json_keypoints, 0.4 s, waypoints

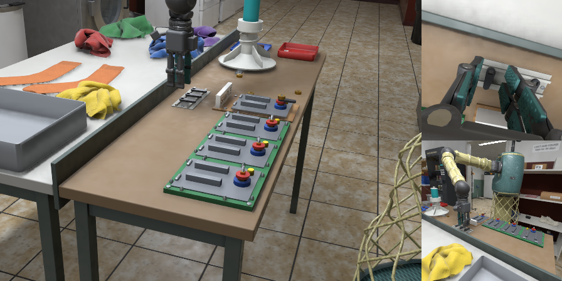R 733 -450 74, -1 0 -100, -61 -80 0, 36. Camera 1073 864 515, -29 -86 -42, -95 30 5
{"arm": {"points": [733.6, -450.4, 194.0, 749.9, -427.9, 73.9, 715.7, -472.7, 74.1]}}

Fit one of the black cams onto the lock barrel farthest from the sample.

{"arm": {"points": [732.8, -452.9, 148.5, 747.7, -432.4, 28.4, 716.3, -473.0, 28.5]}}
